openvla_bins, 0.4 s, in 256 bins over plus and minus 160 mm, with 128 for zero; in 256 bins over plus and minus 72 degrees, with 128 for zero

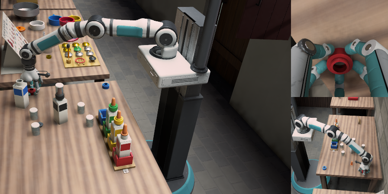R -658 -36 1827, -11 82 56, -81 25 -53, 43, tips 0 -28 147, 27 -8 147, 18 24 147, -18 25 147, -27 -9 147. Base. Camera 1093, 11 -82 -56

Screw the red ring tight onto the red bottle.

137 106 111 129 125 125 39 128 142 122 110 134 119 118 115 120 140 113 119 143 133 119 128 128 128
